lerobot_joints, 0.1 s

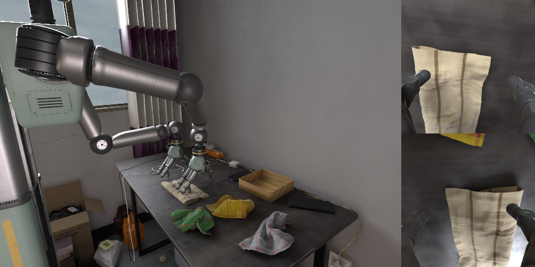R joints 76 9 -111 68 -64 -4 -38, 541 -49 793, -2 0 -100, -99 -15 2, 103, tips 0 -62 145, 23 103 129, 0 59 146, -23 103 129. L joints 11 -7 1 89 -32 -102 -140, 513 156 792, -2 -1 -100, 99 15 -2, 102, tips 0 62 145, 23 -102 129, 0 -58 147, -23 -102 129. Torso joints 812. Base. Camera 146 -873 1255, 43 87 -23, 89 -45 -4
{"right_j1.pos": 76.1, "right_j2.pos": 9.0, "right_j3.pos": -110.8, "right_j4.pos": 68.2, "right_j5.pos": -63.9, "right_j6.pos": -3.8, "right_j7.pos": -37.7, "right_grip.pos": 82, "right_thumb_x.pos": 0.0, "right_thumb_y.pos": -62.1, "right_thumb_z.pos": 145.1, "right_index_x.pos": 23.0, "right_index_y.pos": 102.8, "right_index_z.pos": 129.0, "right_middle_x.pos": 0.0, "right_middle_y.pos": 58.5, "right_middle_z.pos": 146.3, "right_ring_x.pos": -23.0, "right_ring_y.pos": 102.9, "right_ring_z.pos": 128.7, "left_j1.pos": 10.8, "left_j2.pos": -6.8, "left_j3.pos": 1.3, "left_j4.pos": 89.1, "left_j5.pos": -31.9, "left_j6.pos": -102.3, "left_j7.pos": -140.0, "left_grip.pos": 81, "left_thumb_x.pos": 0.0, "left_thumb_y.pos": 61.7, "left_thumb_z.pos": 145.1, "left_index_x.pos": 23.0, "left_index_y.pos": -102.4, "left_index_z.pos": 129.4, "left_middle_x.pos": 0.0, "left_middle_y.pos": -57.9, "left_middle_z.pos": 146.5, "left_ring_x.pos": -23.0, "left_ring_y.pos": -102.3, "left_ring_z.pos": 129.5, "t1.pos": 811.5, "forward.pos": 0.0, "left.pos": 0.0, "turn_left.pos": 0.0}

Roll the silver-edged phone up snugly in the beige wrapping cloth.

{"right_j1.pos": 75.7, "right_j2.pos": 8.6, "right_j3.pos": -111.0, "right_j4.pos": 67.8, "right_j5.pos": -63.8, "right_j6.pos": -3.8, "right_j7.pos": -37.8, "right_grip.pos": 70, "right_thumb_x.pos": 0.0, "right_thumb_y.pos": -56.1, "right_thumb_z.pos": 145.2, "right_index_x.pos": 23.0, "right_index_y.pos": 102.8, "right_index_z.pos": 129.2, "right_middle_x.pos": 0.0, "right_middle_y.pos": 47.5, "right_middle_z.pos": 147.3, "right_ring_x.pos": -23.0, "right_ring_y.pos": 102.2, "right_ring_z.pos": 128.8, "left_j1.pos": 10.5, "left_j2.pos": -6.7, "left_j3.pos": 1.1, "left_j4.pos": 88.7, "left_j5.pos": -32.0, "left_j6.pos": -101.8, "left_j7.pos": -139.8, "left_grip.pos": 69, "left_thumb_x.pos": 0.0, "left_thumb_y.pos": 55.7, "left_thumb_z.pos": 145.1, "left_index_x.pos": 23.0, "left_index_y.pos": -102.6, "left_index_z.pos": 129.4, "left_middle_x.pos": 0.0, "left_middle_y.pos": -47.0, "left_middle_z.pos": 146.5, "left_ring_x.pos": -23.0, "left_ring_y.pos": -102.5, "left_ring_z.pos": 129.4, "t1.pos": 811.6, "forward.pos": -0.2, "left.pos": 0.0, "turn_left.pos": 0.0}
